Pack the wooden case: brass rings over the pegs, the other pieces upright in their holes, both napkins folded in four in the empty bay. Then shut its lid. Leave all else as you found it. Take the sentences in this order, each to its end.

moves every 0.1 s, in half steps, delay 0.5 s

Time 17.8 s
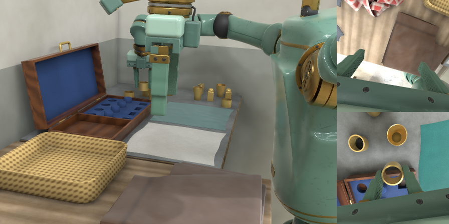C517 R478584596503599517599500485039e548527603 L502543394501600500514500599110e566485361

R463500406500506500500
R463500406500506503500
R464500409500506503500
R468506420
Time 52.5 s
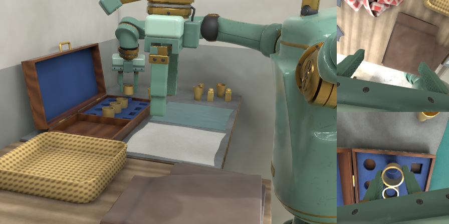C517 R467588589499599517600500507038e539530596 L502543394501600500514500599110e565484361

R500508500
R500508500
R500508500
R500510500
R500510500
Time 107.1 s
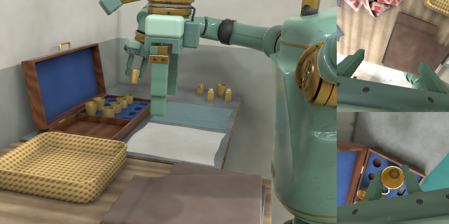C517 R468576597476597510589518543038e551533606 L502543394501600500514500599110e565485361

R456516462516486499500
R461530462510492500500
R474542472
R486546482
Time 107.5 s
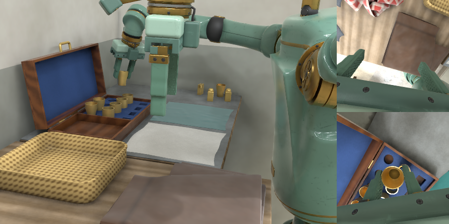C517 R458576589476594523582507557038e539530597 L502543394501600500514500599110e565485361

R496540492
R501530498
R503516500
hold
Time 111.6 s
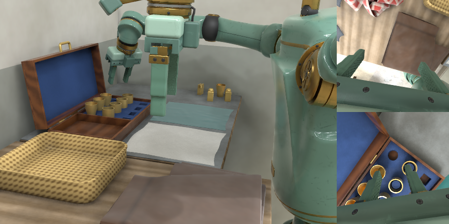C517 R463578587478592531583501556047e543529600 L502543394501600500514500599110e565485361

R584498555498520499500
R584498552497520498500
R584496552497520498503
R584496555497522498500
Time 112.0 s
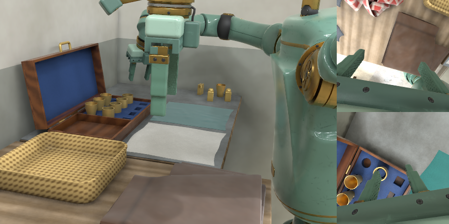C517 R480578598483593532590502543050e558529610 L502543394501600500514500599110e565485361

R586498556497522498500
R584498555497520498500
R584496552498520499500
R582496551498520499500
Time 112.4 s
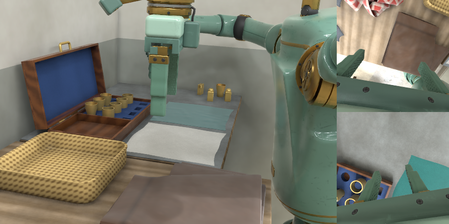C517 R497577609488594532596502530050e574530616 L502543394501600500514500599110e565485361

R582496551500520497500
R584496552498522496500
R584496555497522498500
R584498555498520499503
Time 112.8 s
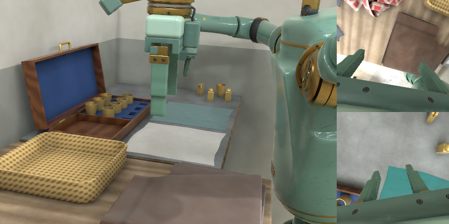C517 R514577620493595532599502515053e590533618 L502543394501600500514500599110e565485361

R583500553498520499500
R578508552498516499500
R573518553498512499500
R562526547e548494484
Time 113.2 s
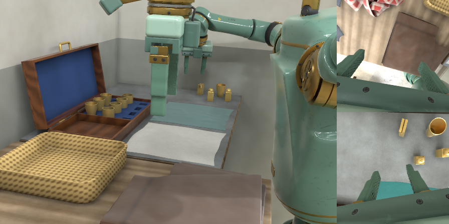C517 R531576630499595531600501501053e605536617 L502543394501600500514500599110e565485361

R548530542501504498500
R536526532
R525520524
R514510511
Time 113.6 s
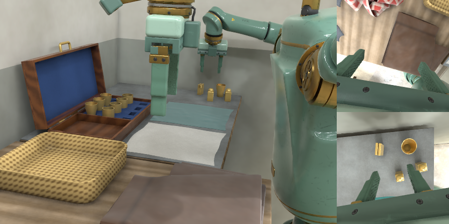C517 R548577641503596529599501488056e618538614 L502543394501600500514500599110e565485361

hold
hold
hold
R497514500500500500497
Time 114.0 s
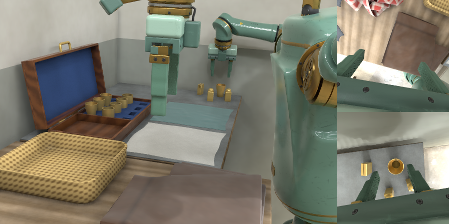C517 R557583650505596529599500486056e624537612 L502543394501600500514500599110e565485361

R497530500
R497546500
R498552499e504514498
R501546498e501516498
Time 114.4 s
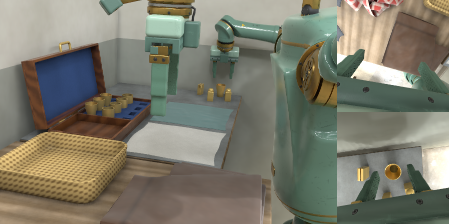C517 R558584650504596529599500486056e625537611 L502543394501600500514500599110e565484361

R501532498
R500516500
hold
hold
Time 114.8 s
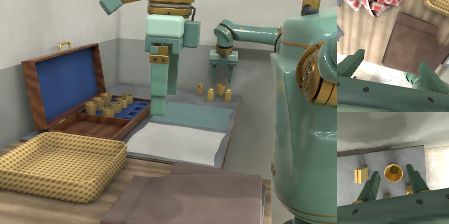C517 R558591651505596529599499486053e624538612 L502543394501600500514500599110e565485361

hold
R501500498499500502497
hold
R502500501500500500497
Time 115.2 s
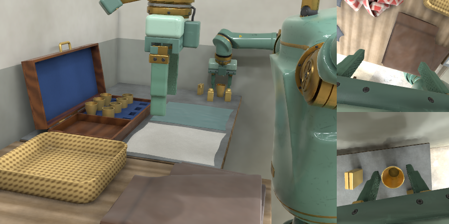C517 R557597650505596529599500486053e624540612 L502543394501600500514500599110e565485361

R502498501500500500497
R500498500500500500497
R501498498500500500497
R500500500500500500497
R500500500500500500497
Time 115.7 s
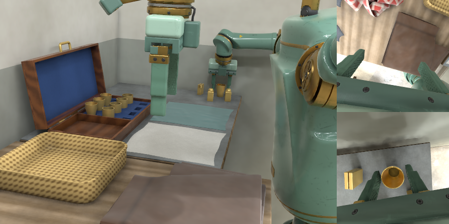C517 R558597650504596528599500485049e624540611 L502543394501600500514500599110e565485361

R500500500500500500497
R500498500500500500497
R500498500500500500497
hold
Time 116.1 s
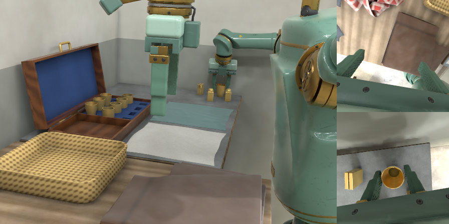C517 R558597650504596528599500486043e624540611 L502543394501600500514500599110e565485361

hold
hold
R503486500
R502470501
R500450500
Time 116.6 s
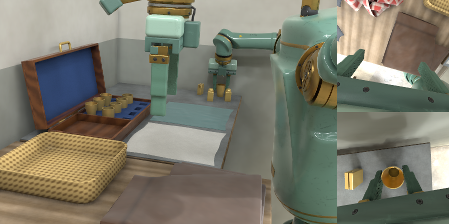C517 R557597650504596528599500486039e624540612 L502543394501600500514500599110e565485361

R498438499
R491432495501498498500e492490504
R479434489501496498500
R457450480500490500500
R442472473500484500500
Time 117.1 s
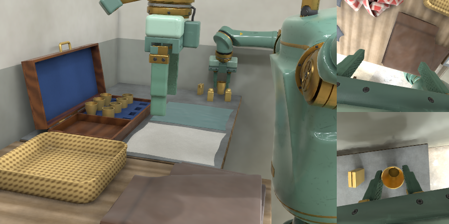C517 R558591651504596528599500485039e624538612 L502543394501600500514500599110e565485361

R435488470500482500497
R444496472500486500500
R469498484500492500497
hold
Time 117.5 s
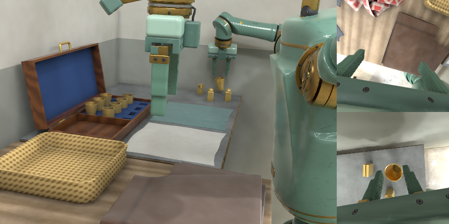C517 R553578648503596529599500489037e621536613 L502543394501600500514500599110e565485361

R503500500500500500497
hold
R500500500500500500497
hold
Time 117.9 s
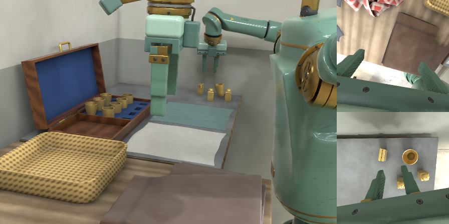C517 R542577643501596529600500499031e613535616 L502543394501600500514500599110e565485361

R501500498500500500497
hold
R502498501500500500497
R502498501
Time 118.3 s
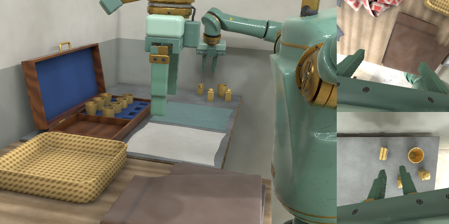C517 R542577643501596529600500499025e613535616 L502543394501600500514500599110e565485361

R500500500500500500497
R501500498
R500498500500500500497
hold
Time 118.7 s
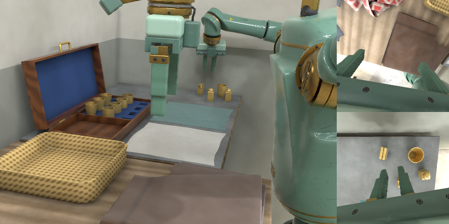C517 R542577643501596529600500499019e613535616 L502543394501600500514500599110e565485361

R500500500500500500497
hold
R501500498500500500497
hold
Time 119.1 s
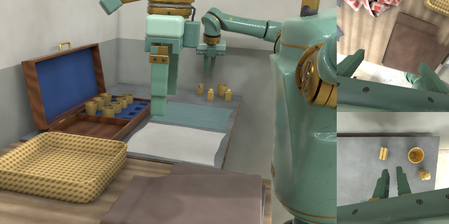C517 R542577643501596529600499499013e613535616 L502543394501600500514500599110e565485361

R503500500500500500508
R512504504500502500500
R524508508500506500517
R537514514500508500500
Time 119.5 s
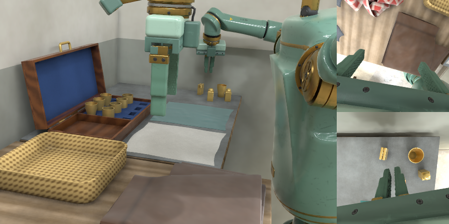C517 R542577643501596529600499499002e613535616 L502543394501600500514500599110e565485361

R548520517500510500520
R553524520499512502500
R553528520499514502507
R543540516500510500500e530514488
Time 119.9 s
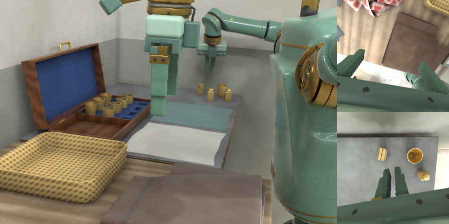C517 R545578644501596529600499497027e615535615 L502543394501600500514500599110e565485361

R531550512500506500500
R517552508
R508546503
R503536500
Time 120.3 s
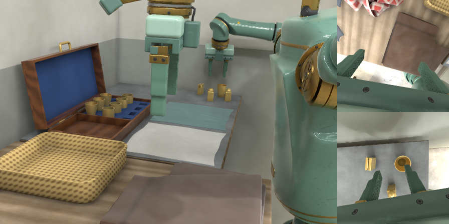C517 R555583648503596528599500489054e623535612 L502543394501600500514500599110e565485361

R500526500
hold
R500502500
hold
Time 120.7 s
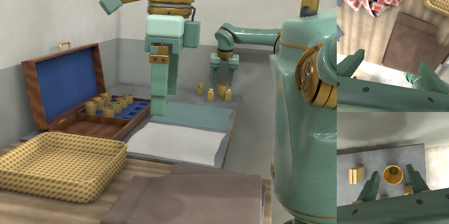C517 R559594650504596528599500486054e625538611 L502543394501600500514500599110e566485361

hold
R501500498502500501493
hold
R502500501500500500493
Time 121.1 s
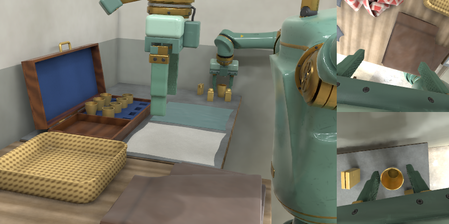C517 R559597650504596528599500486054e625538611 L502543394501600500514500599110e566485361

hold
R500500500500500500493
hold
R501498498500500500493
hold
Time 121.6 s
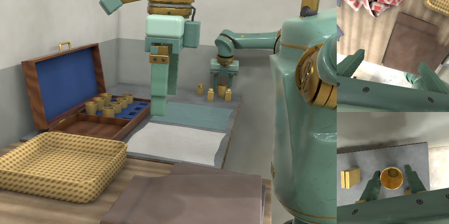C517 R559597650504596529599500486042e626538611 L502543394501600500514500599110e566485361

hold
hold
R500496500
R500494500
R502492501
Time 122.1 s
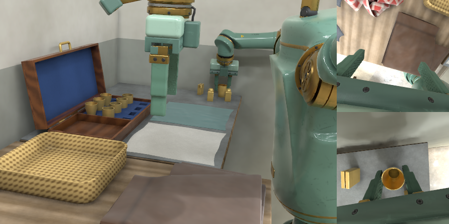C517 R559597649504596529599500486038e626538611 L502543394501600500514500599110e565485361

R502492501
R500492500
R500494500
R500496500
hold
R501498498
